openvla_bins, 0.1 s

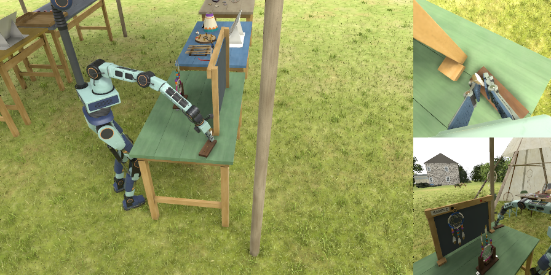R 26 3 2109, 38 54 75, 60 47 -65, 11. Base. Camera 1360, -5 -78 -62

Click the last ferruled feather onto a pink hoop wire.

127 123 125 128 128 128 0 128 128 128
